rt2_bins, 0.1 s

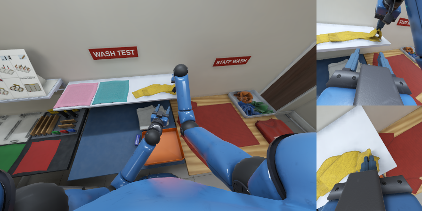R 705 -221 1234, 51 -17 -85, -32 -95 0, 4. L 506 -86 1216, 91 -38 -18, -39 -92 0, 56. Base. Head -6 52. Camera 104 -8 1761, 61 -7 -79, -11 -99 0

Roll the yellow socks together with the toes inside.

0 130 135 122 129 130 128 237 127 129 128 128 128 128 103 128 128 128 128 128
